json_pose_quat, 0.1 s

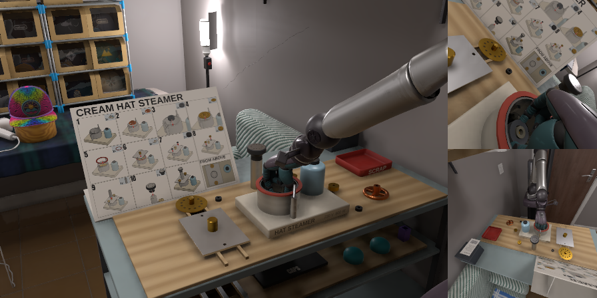R 542 120 67, 4 -6 -100, 98 17 3, 17, tips 14 25 124, 14 70 125, 7 43 68, -9 41 61, -21 40 55. Base. Camera -161 690 586, 79 -47 -40, -52 -85 -2
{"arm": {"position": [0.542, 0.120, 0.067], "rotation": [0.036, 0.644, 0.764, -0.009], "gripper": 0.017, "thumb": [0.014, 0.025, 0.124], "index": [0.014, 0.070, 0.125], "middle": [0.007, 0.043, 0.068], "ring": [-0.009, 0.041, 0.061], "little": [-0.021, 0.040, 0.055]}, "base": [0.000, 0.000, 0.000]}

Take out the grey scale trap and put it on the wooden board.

{"arm": {"position": [0.542, 0.121, 0.069], "rotation": [0.035, 0.644, 0.764, -0.014], "gripper": 0.002, "thumb": [0.016, 0.035, 0.122], "index": [0.016, 0.058, 0.123], "middle": [0.007, 0.043, 0.065], "ring": [-0.010, 0.041, 0.058], "little": [-0.021, 0.040, 0.054]}}
